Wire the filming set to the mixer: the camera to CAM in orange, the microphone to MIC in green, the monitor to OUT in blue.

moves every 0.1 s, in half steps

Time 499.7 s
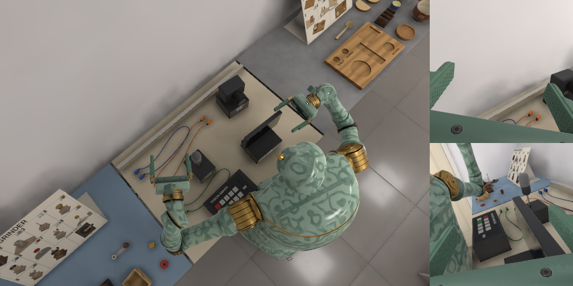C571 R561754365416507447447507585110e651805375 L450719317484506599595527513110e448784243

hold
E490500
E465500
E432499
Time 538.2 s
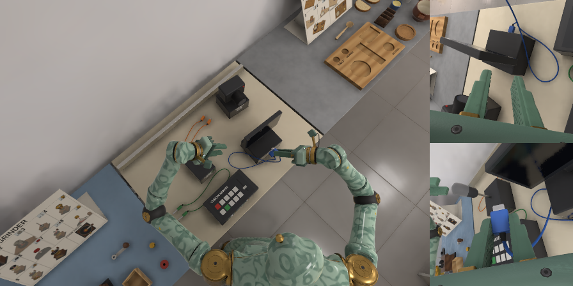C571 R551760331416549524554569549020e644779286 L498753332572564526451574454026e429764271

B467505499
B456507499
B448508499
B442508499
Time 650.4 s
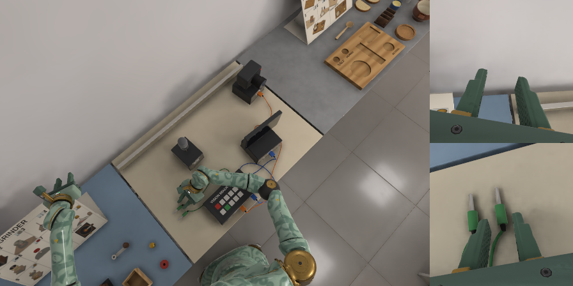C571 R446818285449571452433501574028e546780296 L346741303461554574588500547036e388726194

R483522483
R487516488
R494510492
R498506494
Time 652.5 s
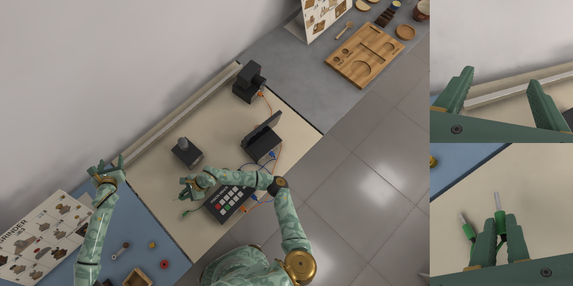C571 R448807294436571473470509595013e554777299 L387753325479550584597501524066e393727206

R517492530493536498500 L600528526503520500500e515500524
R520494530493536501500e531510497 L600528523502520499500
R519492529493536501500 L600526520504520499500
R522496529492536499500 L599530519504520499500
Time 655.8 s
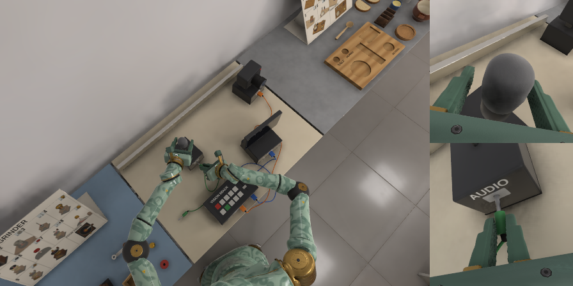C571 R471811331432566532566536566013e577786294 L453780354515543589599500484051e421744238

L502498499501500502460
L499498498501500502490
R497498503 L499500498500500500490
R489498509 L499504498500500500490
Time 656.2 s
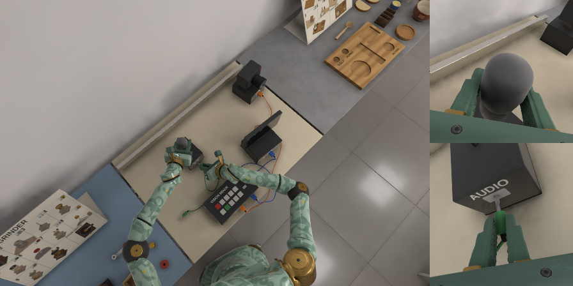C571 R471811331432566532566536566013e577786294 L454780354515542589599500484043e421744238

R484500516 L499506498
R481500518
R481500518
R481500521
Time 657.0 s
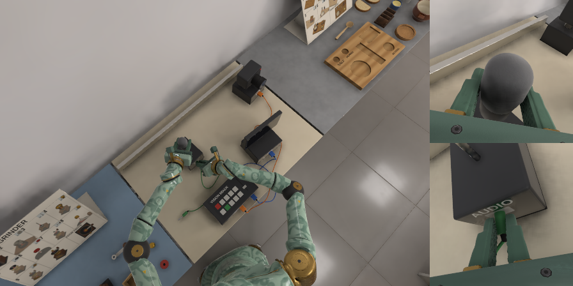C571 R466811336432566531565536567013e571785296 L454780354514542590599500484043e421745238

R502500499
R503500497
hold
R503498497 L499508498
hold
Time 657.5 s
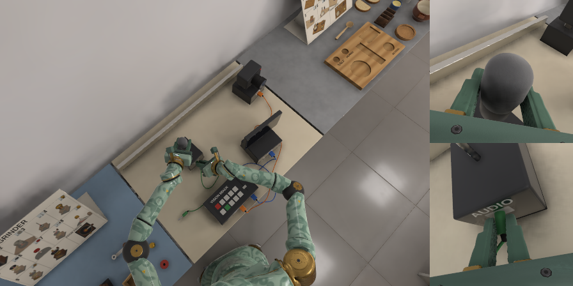C571 R466811336432566532566536567013e572786295 L454780354514542590599500484043e421745238

hold
R500498497499500498514 L499504498498500501523
L499498496
R507492496500500500500 L496482477
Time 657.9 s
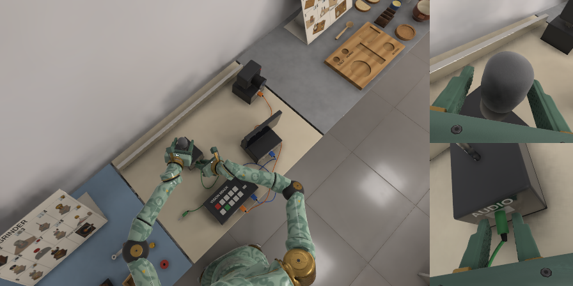C571 R466811336432566532566536566027e572786295 L453780353514543589599501484066e421744237

R518482490 L493466454
R536462480 L492460444
R548452476 L493462445
R533468483 L492464447
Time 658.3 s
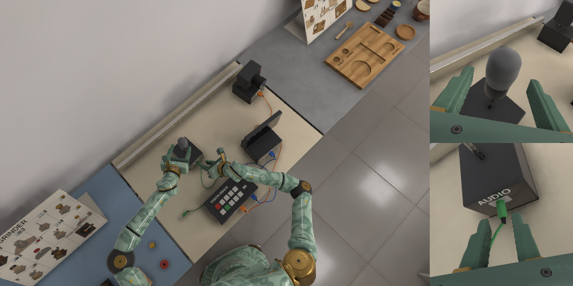C571 R473804332432566532566536566027e579783295 L452772343514542590599501484066e411739230

R510490494 L492466450
L494478468
hold
hold
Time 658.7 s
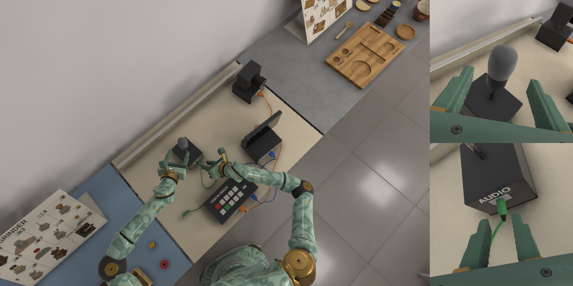C571 R475803332432566532566536566027e581782295 L451768337514542589599501484066e406736225

hold
R487498482503486495505 L473484486e489478483
R475500467505470491500 L444468474500500503500e475462464
R469500463509466489500 L433460467e467462452
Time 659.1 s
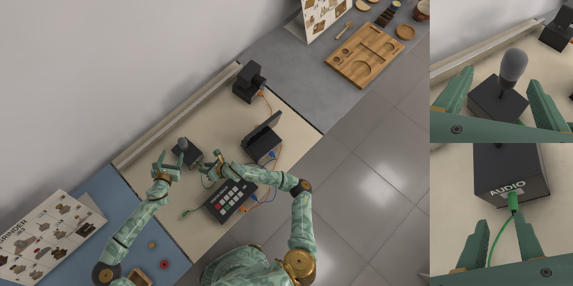C571 R471803327431568524557531576032e579781296 L443763333514543589599502484066e403732221

R470502465509466489497 L439460468498500501500e469470453
R472502463509466489500 L443460467499500498500
R475502464509466489500 L449462467
R475502461508464491500 L468476477
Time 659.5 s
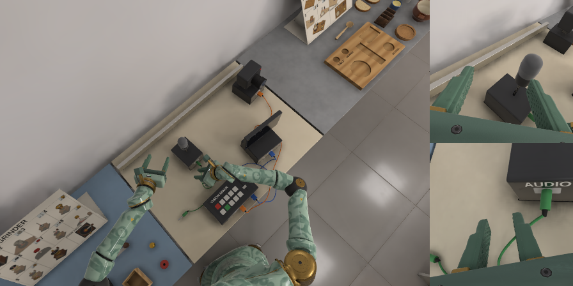C571 R466804320432572513540522589029e573778298 L432756327514543589599501484066e396726211

R476502462508464494500
R478504464508466494500
R479504466508466494500
R479504463508464494500
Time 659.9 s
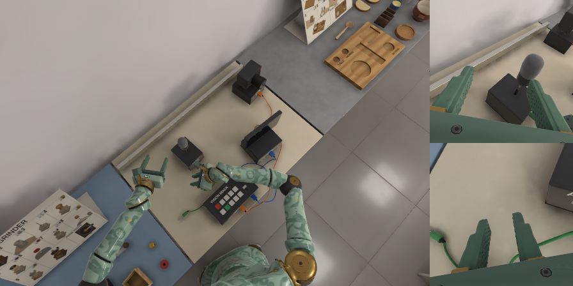C571 R460805311435576498512513598029e567776299 L431755326514543589599501484066e396725209

R482504460508464494500
R483504462506464495500
R485504460507464496500
R488504461507464496500
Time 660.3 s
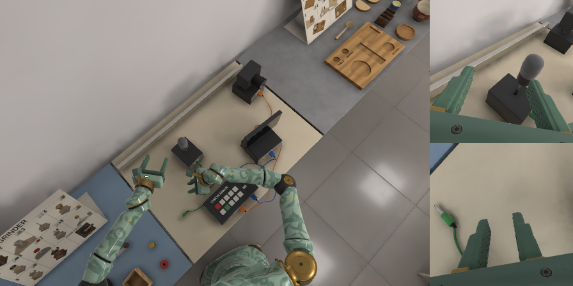C571 R456806303440579485485507599029e561774300 L431755326514543589599501484066e396725209

R489506459506464498500
R491506461504464499500
R492504462504464499500
R495506463506464498500
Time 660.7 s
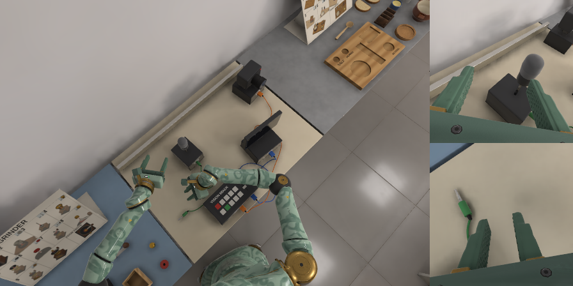C571 R454808295447580473459504591029e555772300 L431755326514543589599501484066e396725209

R496506461504464499500
R498506463503464500500
R502508462502462499500
R506510464503462500500
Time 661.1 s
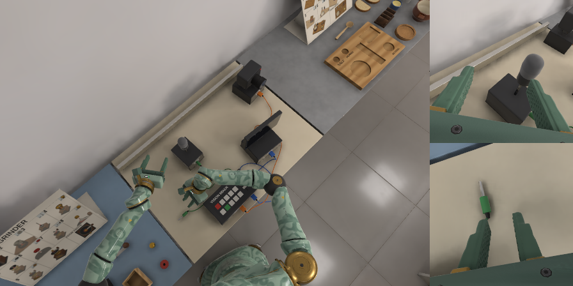C571 R454809287456582462437502578029e550771300 L431755326514543589599501484066e396725209

R509510467503466500500
R506506479502480499500
hold
hold
hold
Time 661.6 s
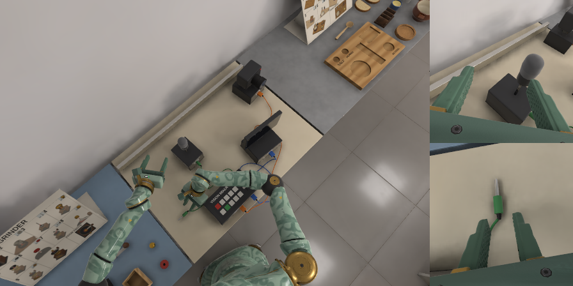C571 R455811283463582457426501567029e547770299 L431755326514543589599501484066e396725209

R496516485500512500500
R490532472500522500500
R487536472
R485532479501504502500
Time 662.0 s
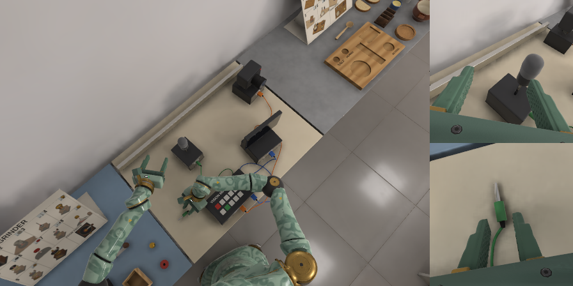C571 R454816279459582461432501573029e548775298 L431755326514543589599501484066e396725209

R486526486
R488518489
R494512492
R496506495
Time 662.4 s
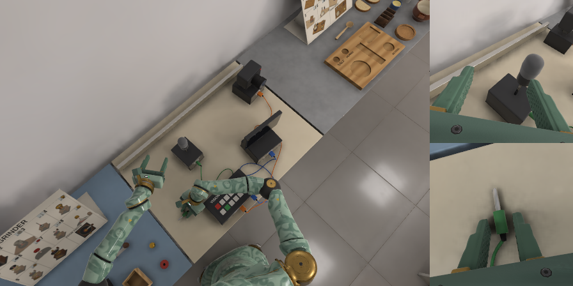C571 R451821276458582461433501574028e546777297 L431755326514543589599501484066e396725210

hold
hold
R500504497499500498472
hold
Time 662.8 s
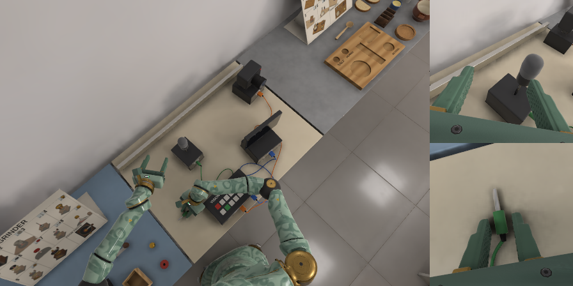C571 R450821277458582461433501574014e546777297 L431755326514543589599501484066e396725210

hold
R502504496500500500500
hold
hold
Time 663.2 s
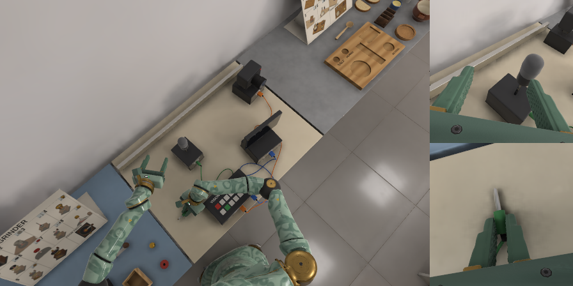C571 R450821277458582462433500574013e546778297 L431755326514543589599501484066e396725209

R504460499
R508420501499502498500
R513416500497512497500
R517438496495524494500
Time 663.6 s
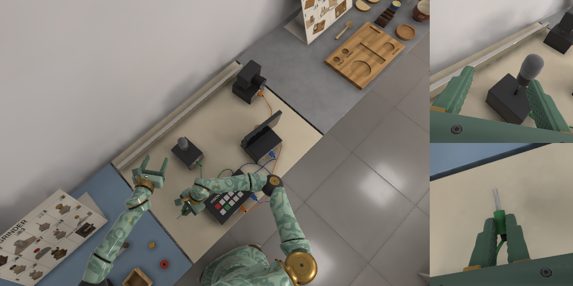C571 R452807276457583463438503579013e547771299 L431755326514543589599501484066e396725209

R519452495494530492500
R522456492492532494500
R524458491493534495500
R525458492495534497500
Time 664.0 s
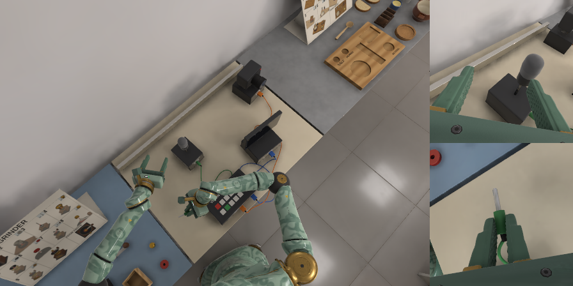C571 R457798275452583471461509591013e553767301 L431755326514543589599501484066e396725209

R525460492493534498500
R523462494492534499500
R522464495492534499500
R520466496493532501500
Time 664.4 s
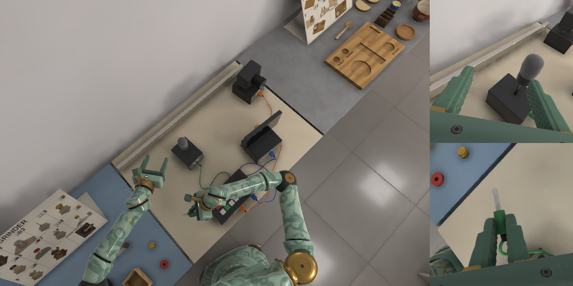C571 R462790274446581480486515598013e559765302 L431755326514543589599501484066e396725209

R513480497496518501500
R506492498
R502498499500500500500
hold
hold
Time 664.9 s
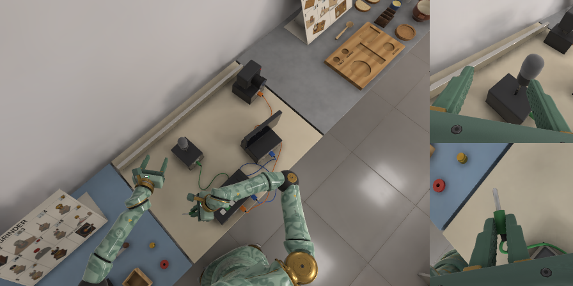C571 R464788273444581481491516598013e561764302 L431755326514543589599501484066e396725209

B492501494
B479503483
L505494493503500500500 B465506472
B454508462
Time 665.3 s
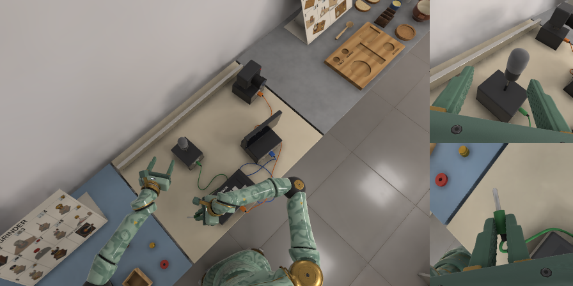C571 R471788268444581484495516599013e570764292 L441756322518543589598501479066e401726207

L502496493 B447510455
B444510454
B445509456
B451508460
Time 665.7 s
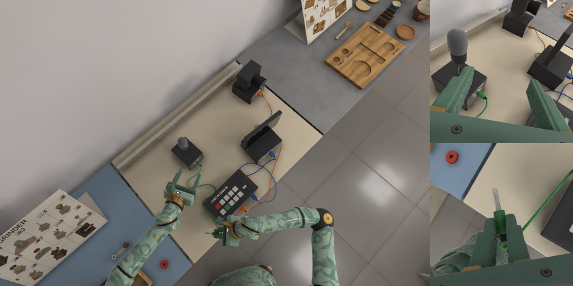C571 R491788250442581492509516598013e592764260 L468755308530542585594501466066e413726200

R500500500 B460506468
B473504478
B488501490
hold
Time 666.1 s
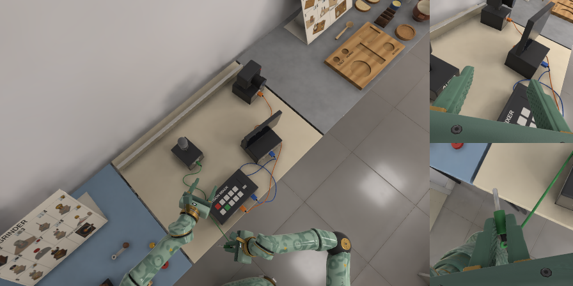C571 R501788240441581496515516598013e602764243 L482755299536542583592502460066e418726196

hold
hold
hold
E497502
